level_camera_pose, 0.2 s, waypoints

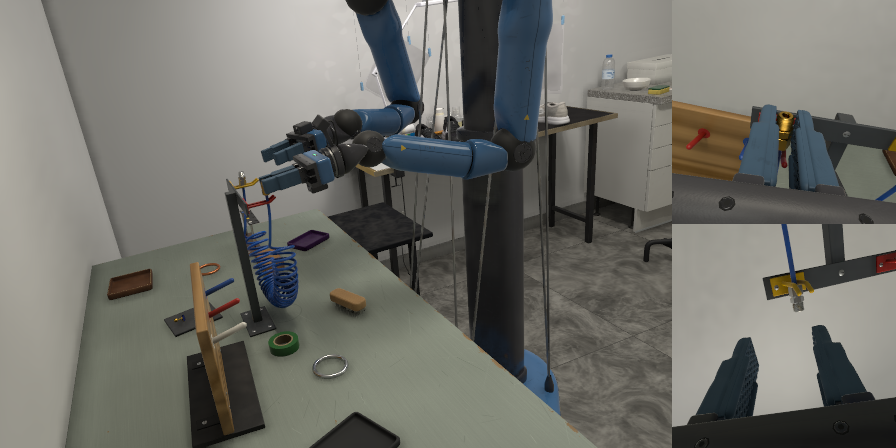R -184 284 1196, -80 11 -60, 60 0 -80, 46. L -174 289 995, -93 10 -36, -36 0 93, 15. Base. Camera 622, -5 36 93, 99 13 0
R454571549420511440560500420046 L457572499407510464464500593015 B500500500

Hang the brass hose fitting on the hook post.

R455571550 L453573497407511464464500593001
